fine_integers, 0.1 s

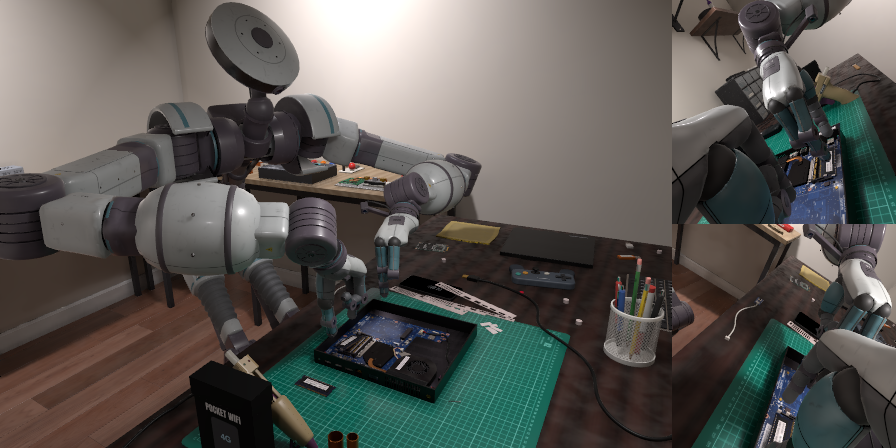R 637 -116 812, -4 1 -100, -29 96 2, 31, tips 21 23 153, 22 93 154, 9 55 93. L 631 9 832, 25 -32 -91, -57 71 -41, 0, tips 29 -55 100, 26 -59 153, 8 -54 93. Base. Camera 1281 -628 1273, -75 59 -31, 62 78 -3
63743,-11638,81170,4635,-30721,-255,3050,2121,2301,15343,2171,9330,15440,882,5454,9314,63136,932,83189,-9765,27801,-5948,0,2944,-5456,9973,2587,-5931,15348,821,-5442,9340,0,0,0

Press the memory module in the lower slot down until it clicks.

65051,-13136,82553,3660,-30883,-566,3054,2127,2249,15318,2140,9362,15455,882,5417,9283,63114,907,83208,-9766,27800,-5944,0,2947,-5478,9923,2570,-5828,15381,812,-5415,9391,-4,13,-1
